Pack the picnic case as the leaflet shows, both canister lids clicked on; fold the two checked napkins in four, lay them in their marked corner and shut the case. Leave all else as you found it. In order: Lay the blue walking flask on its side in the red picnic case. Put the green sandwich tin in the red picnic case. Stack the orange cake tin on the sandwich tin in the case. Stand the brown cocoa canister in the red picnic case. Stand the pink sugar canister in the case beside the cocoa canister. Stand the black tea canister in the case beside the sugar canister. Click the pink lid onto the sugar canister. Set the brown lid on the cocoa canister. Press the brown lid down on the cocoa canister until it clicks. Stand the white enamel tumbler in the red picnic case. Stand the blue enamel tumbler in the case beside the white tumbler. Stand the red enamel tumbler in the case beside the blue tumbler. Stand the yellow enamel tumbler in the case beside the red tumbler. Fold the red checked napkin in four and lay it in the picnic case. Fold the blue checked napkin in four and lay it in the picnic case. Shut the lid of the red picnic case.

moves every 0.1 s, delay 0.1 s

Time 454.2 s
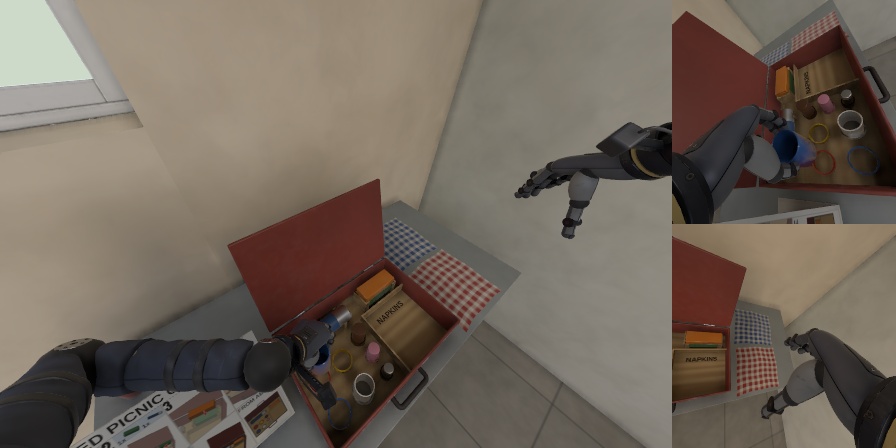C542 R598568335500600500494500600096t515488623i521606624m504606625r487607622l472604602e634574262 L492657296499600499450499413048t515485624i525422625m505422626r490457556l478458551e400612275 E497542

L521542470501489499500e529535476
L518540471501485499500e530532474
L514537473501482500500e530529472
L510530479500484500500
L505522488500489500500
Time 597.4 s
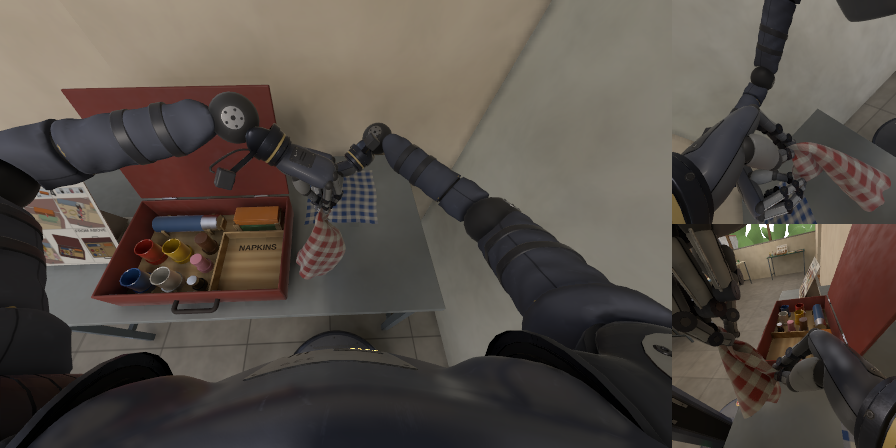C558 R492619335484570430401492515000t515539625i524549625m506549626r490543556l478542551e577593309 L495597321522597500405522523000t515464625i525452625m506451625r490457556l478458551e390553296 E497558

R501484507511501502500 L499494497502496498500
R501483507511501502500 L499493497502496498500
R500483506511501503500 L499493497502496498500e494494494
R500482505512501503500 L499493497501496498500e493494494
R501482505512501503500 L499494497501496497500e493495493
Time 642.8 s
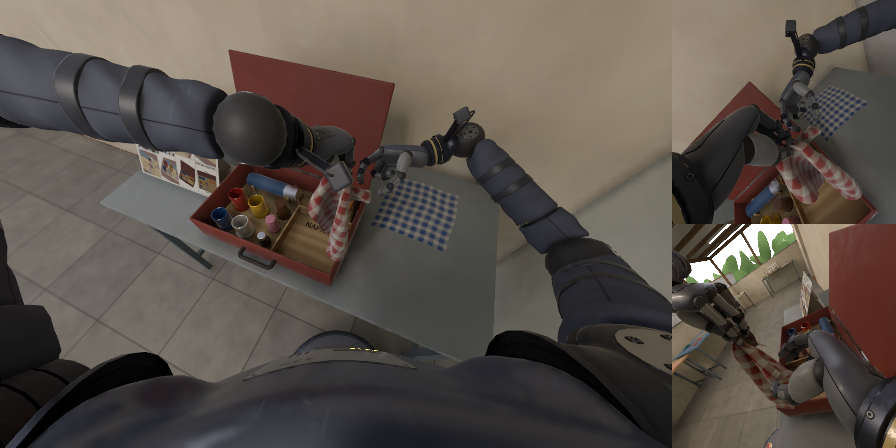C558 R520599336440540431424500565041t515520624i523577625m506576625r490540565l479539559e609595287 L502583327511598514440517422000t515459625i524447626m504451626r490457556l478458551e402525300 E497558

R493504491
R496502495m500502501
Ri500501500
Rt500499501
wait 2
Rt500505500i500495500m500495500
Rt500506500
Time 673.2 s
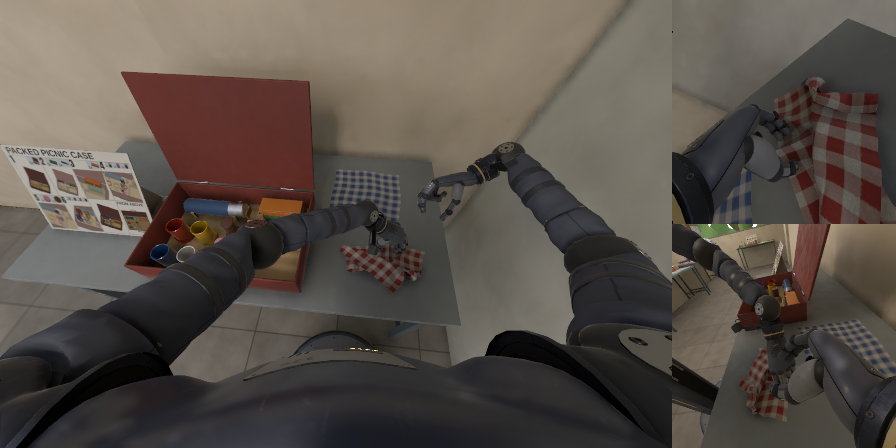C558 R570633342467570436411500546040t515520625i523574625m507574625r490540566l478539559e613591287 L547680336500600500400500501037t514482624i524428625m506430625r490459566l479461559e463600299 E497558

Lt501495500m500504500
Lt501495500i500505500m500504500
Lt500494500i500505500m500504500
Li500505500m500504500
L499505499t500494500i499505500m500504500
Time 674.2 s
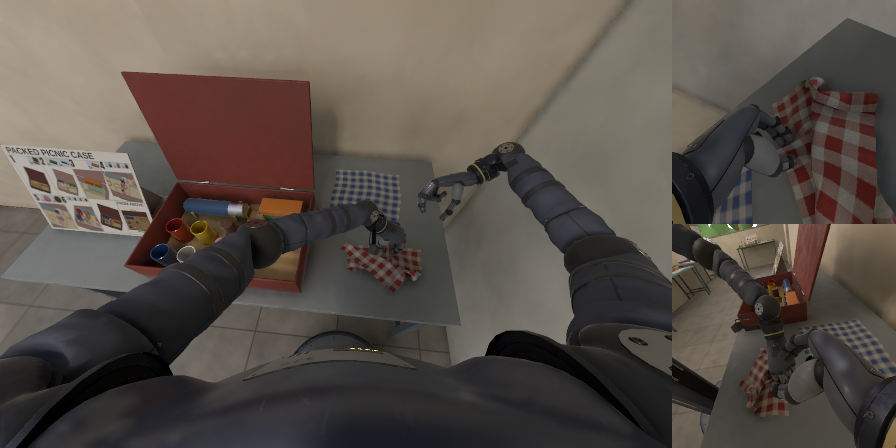C558 R570633342467570436411500546040t515520625i523574625m507574625r490540566l478539559e613591287 L547680336499600500400499501014t514472625i524442626m506443625r490459566l479461559e463600299 E497558

Li500506500m500505500
Lt500495500i500506500m500505500
Lt500495500i500506499m500505500
L497505500t500495500i500506498m500505500
Lt500498500i499503499m500502500
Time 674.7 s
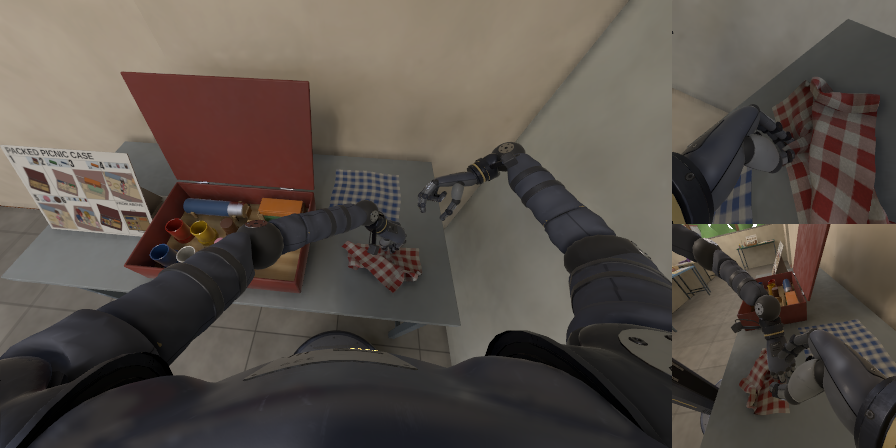C558 R570633342467570436411500546040t515520625i523574625m507574625r490540566l478539559e613591287 L547680336500600500400500501000t515465625i524450626m506450626r490459566l479461559e463600299 E497558

Lt501486495i497507497m499506496r500500499l500499499
Lt503473489i495513495m498512493r500500497l501499498
Lt505463482i494518491m498517489l501500497
L498504500r500500497l501500497
Lr500500497
Lr500500497l500500498
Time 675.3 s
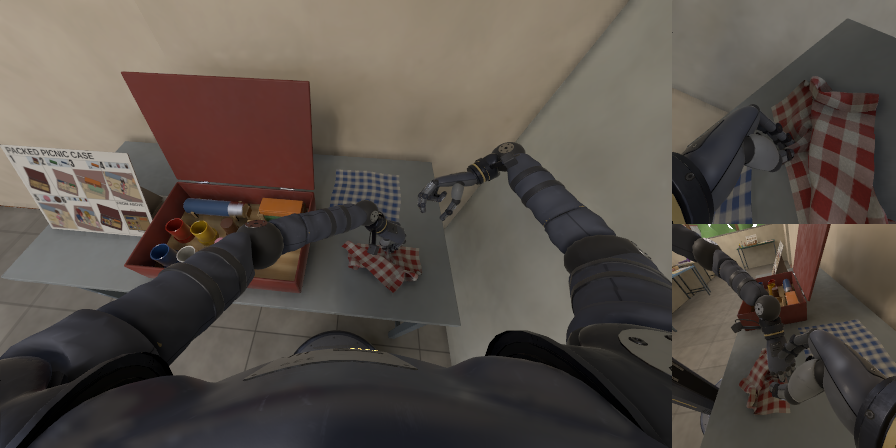C558 R570633342467570436411500546040t515520625i523574625m507574625r490540566l478539559e613591287 L547680336500600500400500501000t515464624i524451625m506452625r490459563l479461556e463600299 E497558

Lr500500497l500500498
Lr500500497l500499498
Ll500499498
L498505500r500499497l500499498
hold
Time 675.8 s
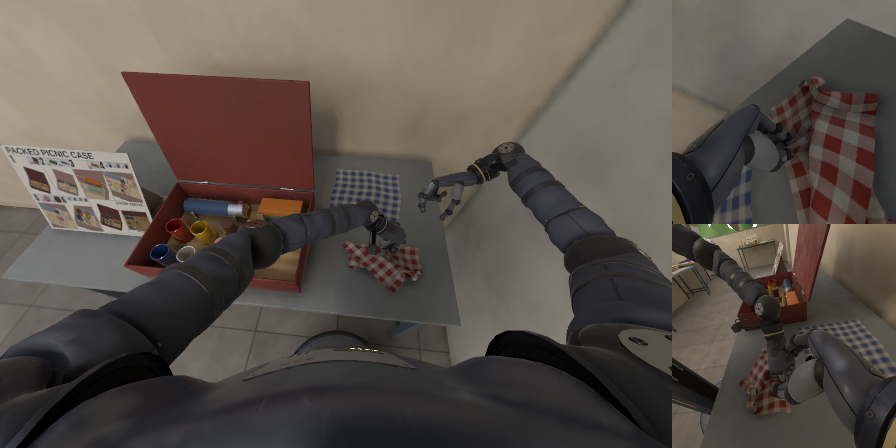C558 R570633342467570436411500546040t515520625i523574625m507574625r490540566l478539559e613591287 L547680336500600500400500501000t515464624i524451625m506452625r490459558l479460553e463600299 E497558

L498504500l500499499
Lr499499499l500499499
hold
L498505500r499499499
Lr500499499
hold
L499504500
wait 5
L498505500
hold
hold
hold
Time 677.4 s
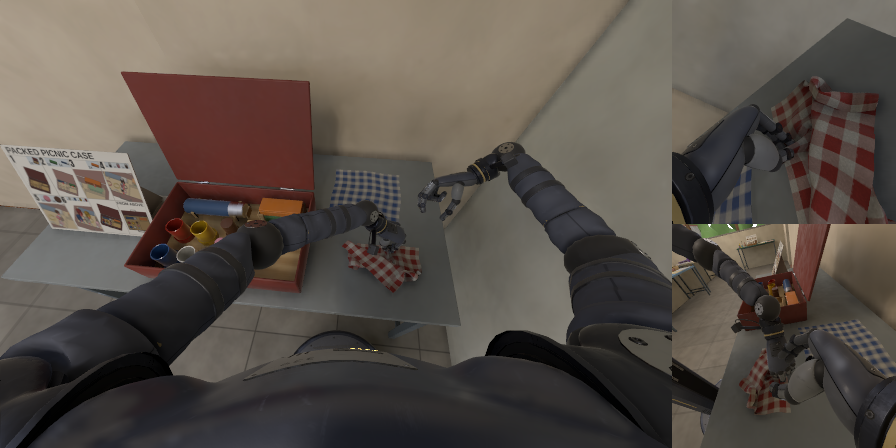C558 R570633342467570436411500546040t515520625i523574625m507574625r490540566l478539559e613591287 L547680336500600500400500501000t514463624i524451625m506451625r490457556l478458551e463600299 E497558

L498498499
L497491499
L497483499
L497479499
L496477498
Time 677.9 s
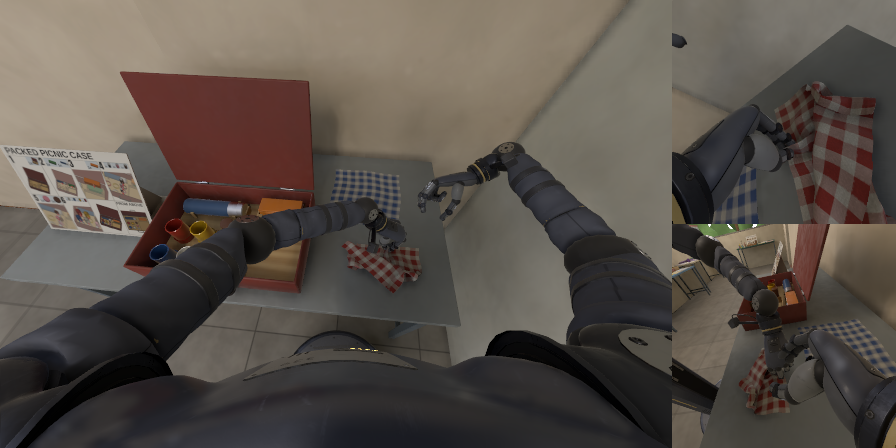C558 R569633342467570436411500546040t515520625i523574625m507574625r490540566l478539559e613591286 L545674335500600500400500501000t514463624i524452625m506451625r490457556l478458551e457598301 E497558

L496475497
L495474496
L494473496500500499500e482494505
L492471495
L491470494499501499500
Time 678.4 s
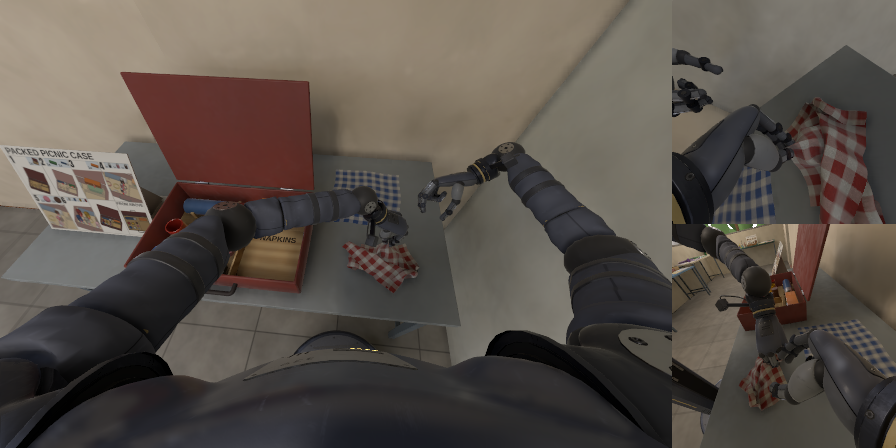C558 R569634342467570436411500546040t515520625i523574625m507574625r490540566l478539559e613591286 L542660333501600501400501501000t514463624i524452625m506451625r490457556l478458551e447593305 E497558

L490469494
L490469493
L489468492500501499500
L489467491
L489467490
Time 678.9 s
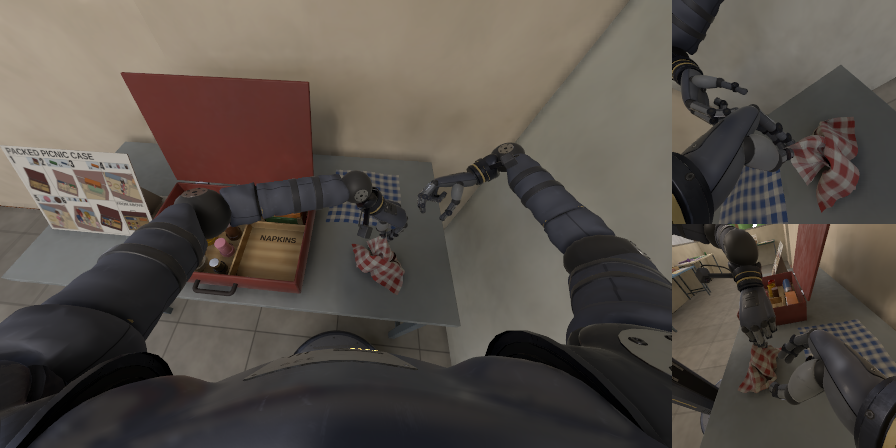C558 R569634342467570436411500546040t515520625i523574625m507574625r490540566l478539559e613591286 L537645329502600500400502502000t514463624i524452625m506451625r490457556l478458551e438588308 E497558

L489466490499501499500e483483506
L489467490499501499500
L490468490
L491468490500501499500
L491468491
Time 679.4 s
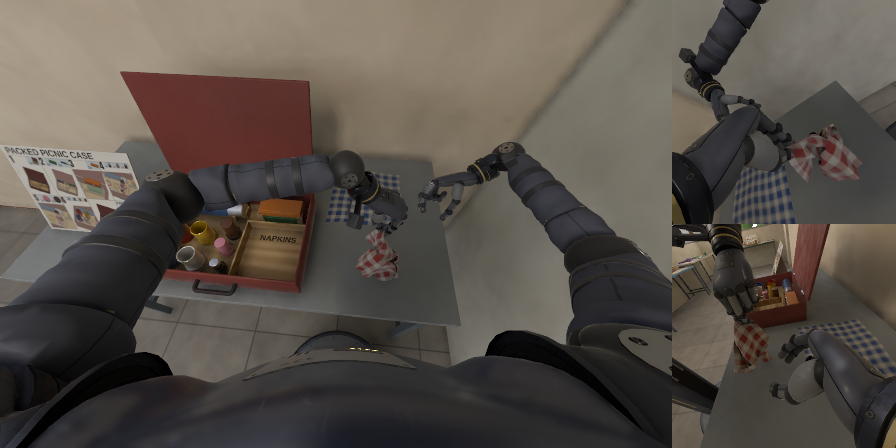C558 R569633342467570436411500546040t515520625i523574625m507574625r490540566l478539559e613591286 L531624324504600500400504504000t514463624i524452625m506451625r490457556l478458551e428578311 E497558

L491469492
L491469493499501499500
L492471493
L493473494e492484502
L494475494
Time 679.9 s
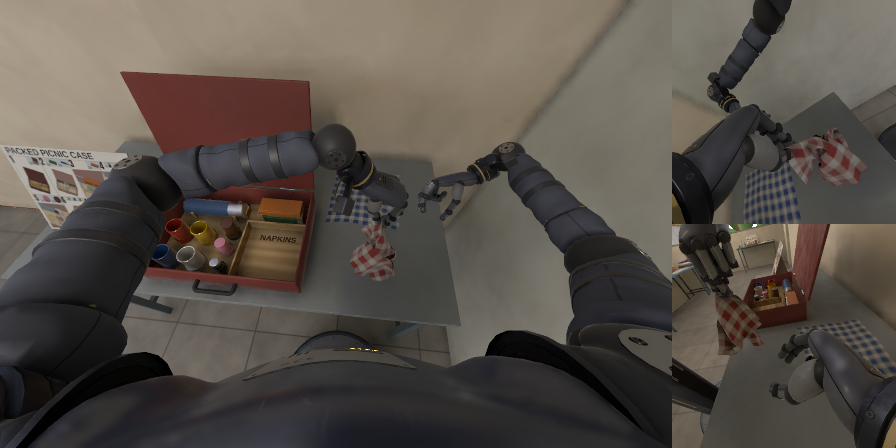C558 R570633342467570436411500546040t515520625i523574625m507574625r490540566l478539559e613591286 L527609319505600500400505505000t514463624i524452625m506451625r490457556l478458551e423570312 E497558

L494475495500501499500
L494477496
L495480496
L496482497
L496485497
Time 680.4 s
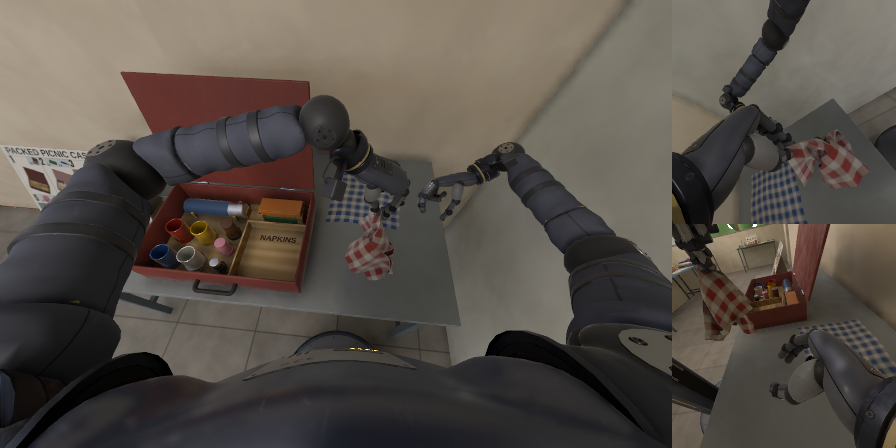C558 R570633342467570436411500546040t515520625i523574625m507574625r490540566l478539559e613591286 L524597317506600500400506506000t514463624i524452625m506451625r490457556l478458551e420564312 E497558

L498491498499500499500
hold
L500500500500500500500
hold
hold
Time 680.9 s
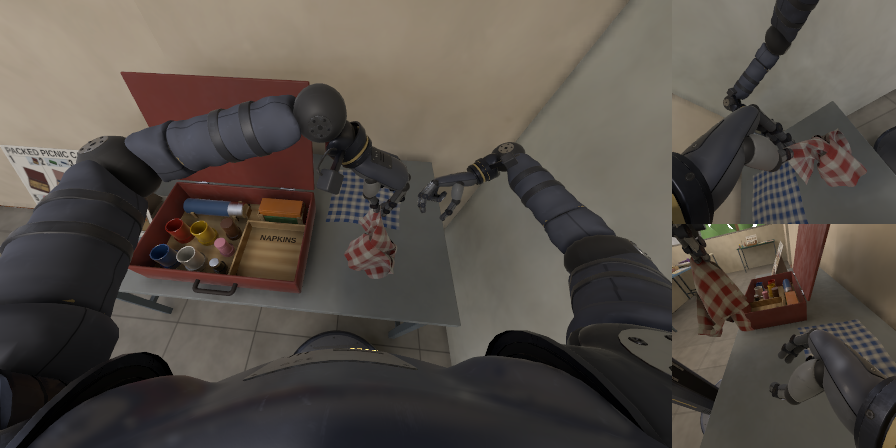C558 R569633342467570436411500546040t515520625i523574625m507574625r490540566l478539559e613591286 L524594317507600499400507506000t514463624i524452625m506451625r490457556l478458551e419564312 E497558

hold
hold
hold
hold
hold
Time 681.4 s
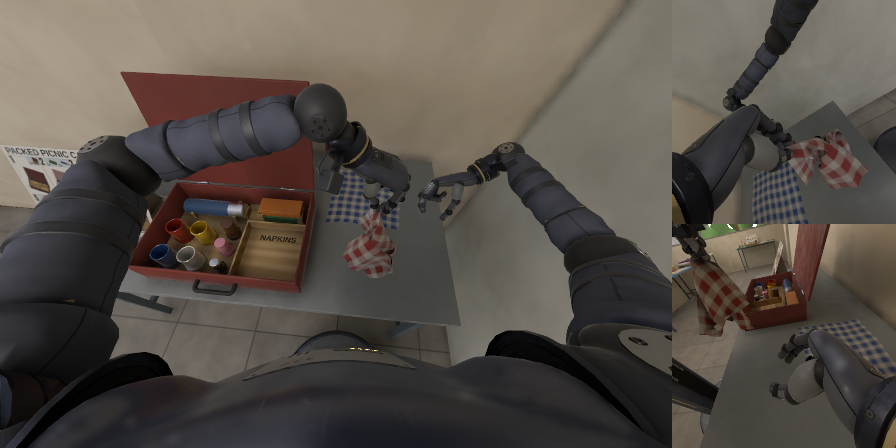C558 R569633342467570436411500546040t515520625i523574625m507574625r490540566l478539559e613591286 L524595317507600499400507506000t514463624i524452625m506451625r490457556l478458551e419564312 E497558

hold
hold
hold
hold
hold
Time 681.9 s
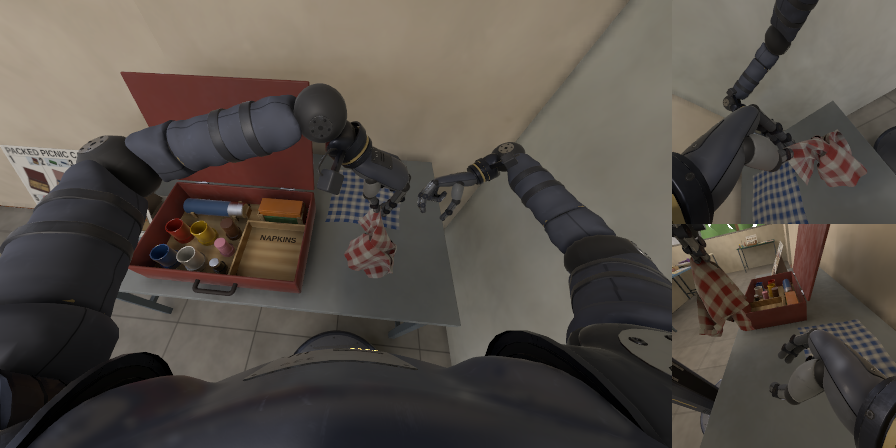C558 R569633342467570436411500546040t515520625i523574625m507574625r490540566l478539559e613591286 L524595317507600499400507506000t514463624i524452625m506451625r490457556l478458551e419564312 E497558

hold
hold
hold
hold
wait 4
R493500500499500500500t500496500i500504501m500504500
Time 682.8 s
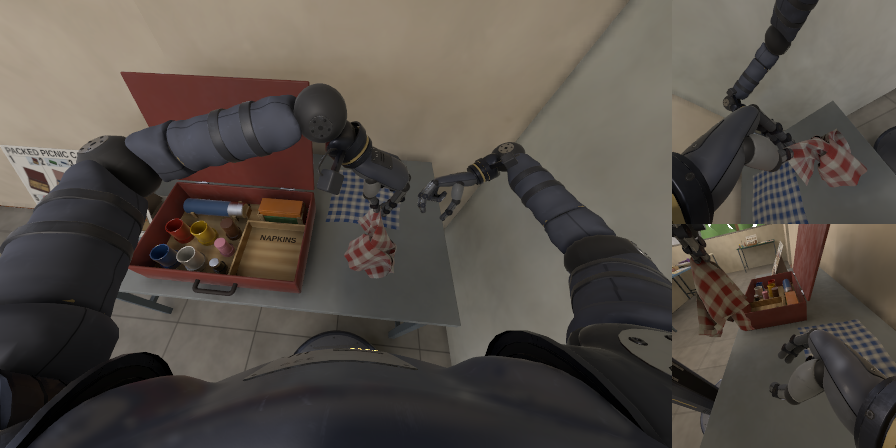C558 R569633342467570436411500546040t515520625i523574625m507574625r490540566l478539559e613591286 L524595317507600499400507506000t514463624i524452625m506451625r490457556l478458551e419564312 E497558

R486500500t500491500i500509501m500509500e498500503
R481500500499499501500e497500503
R479499500498499501500
R476500499498499501500
R474500498498499501500
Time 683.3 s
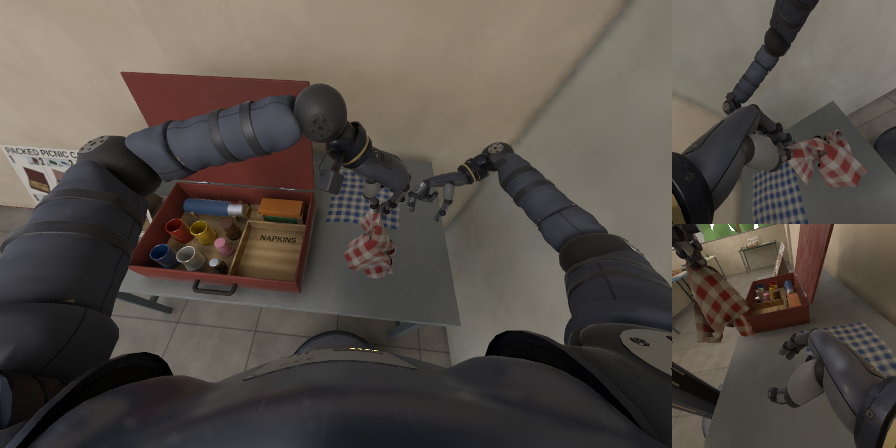C558 R561633342467568434411500545057t515511625i523583626m507583625r490540566l478539559e610592288 L524595317507600499400507506000t514463624i524452625m506451625r490457556l478458551e419564312 E497558

R472502498498499501500
R470502497498499501500
R469503496498498501500
R468504494498498501500
R468504491497499501500
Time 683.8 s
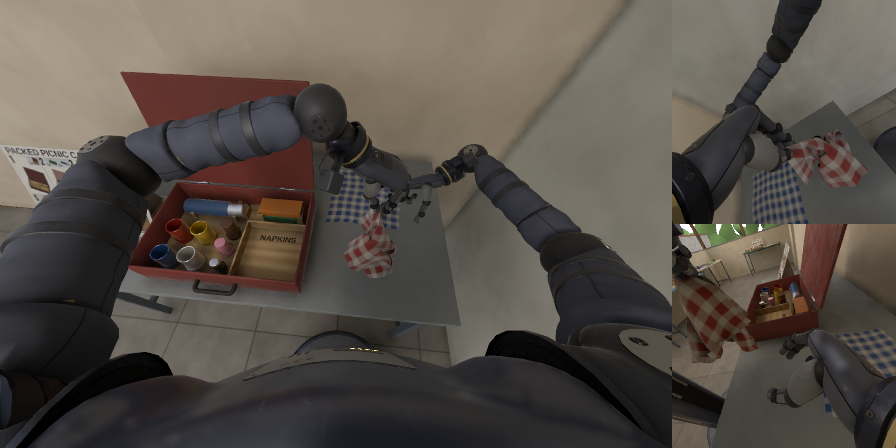C558 R545634340468565431409500542057t515511625i523583626m507583625r490540566l478539559e605596291 L524595317507600499400507506000t514463624i524452625m506451625r490457556l478458551e419564312 E497558

R470504488498499501500
R473504485498499501500
R476504482
R480505480499500501500e503505492
R483505480500500501500
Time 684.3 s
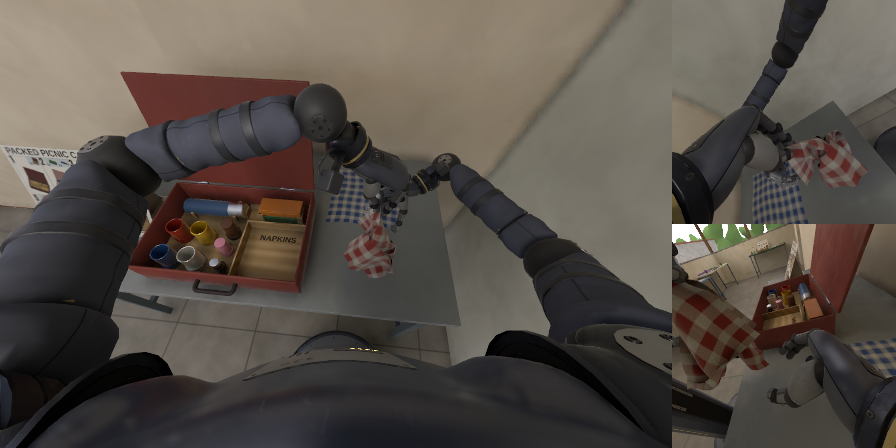C558 R530636332469562428408501540057t515511625i523583626m507583625r490540566l478539559e603601288 L524595317507600499400507506000t514463624i524452625m506451625r490457556l478458551e419564312 E497558

R488507481
R491510483
R493511486
R495510489
R498506494
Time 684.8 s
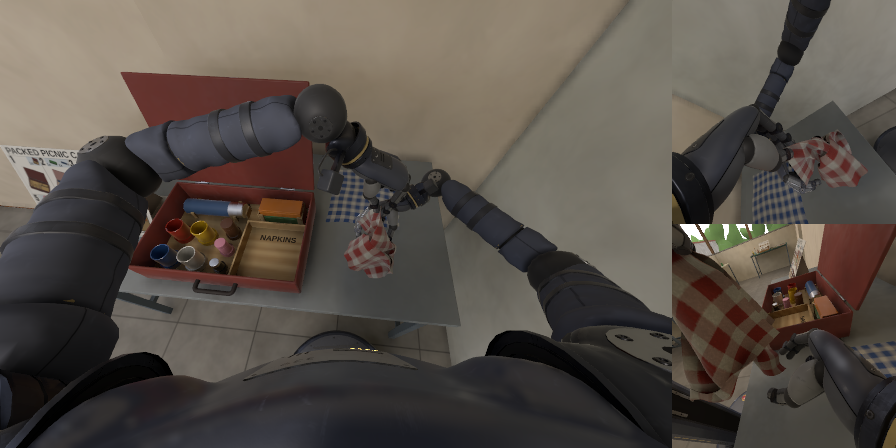C558 R525641323468561428408500540057t515511625i523583626m507583625r490540566l478539559e604604283 L524595317507600499400507506000t514463624i524452625m506451625r490457556l478458551e419564312 E497558

hold
R500500500
R500500500
Rt500505500i500497500m500496500
R499499497t500506500i500496500m500495500
R498499494m500495500
